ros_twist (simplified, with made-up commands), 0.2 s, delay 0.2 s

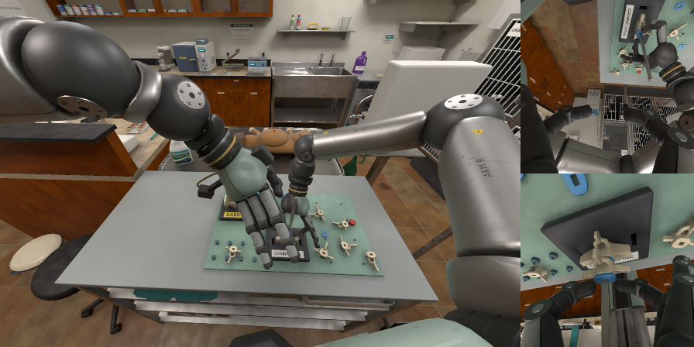R 413 -166 91, -47 23 -85, -44 -90 0, 23, tips 0 -23 130, 23 91 139, 0 18 131, -23 90 138. L 332 -93 367, -15 -59 -79, 97 -24 0, 38, tips 0 29 129, 23 -101 131, 0 -27 131, -23 -101 131. Base. Camera 137 -16 637, 73 -13 -67, -18 -98 0

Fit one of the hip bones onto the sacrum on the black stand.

right_twist: {linear: {x: 0.000, y: 0.000, z: 0.000}, angular: {x: 0.00, y: 0.00, z: 0.00}}
right_gripper: {position: 0.038}
right_thumb: {thumb_x: 0.000, thumb_y: 0.000, thumb_z: -0.005}
right_index: {index_x: 0.000, index_y: 0.014, index_z: -0.014}
right_middle: {middle_x: 0.000, middle_y: 0.005, middle_z: 0.000}
right_ring: {ring_x: 0.000, ring_y: 0.015, ring_z: -0.016}
left_twist: {linear: {x: 0.000, y: 0.000, z: 0.000}, angular: {x: 0.00, y: 0.00, z: 0.00}}
left_gripper: {position: 0.039}
left_thumb: {thumb_x: 0.000, thumb_y: 0.000, thumb_z: 0.000}
left_index: {index_x: 0.000, index_y: 0.000, index_z: 0.000}
left_middle: {middle_x: 0.000, middle_y: 0.000, middle_z: 0.000}
left_ring: {ring_x: 0.000, ring_y: 0.000, ring_z: 0.000}
cmd_vel: {linear: {x: 0.000, y: 0.000}, angular: {z: 0.00}}
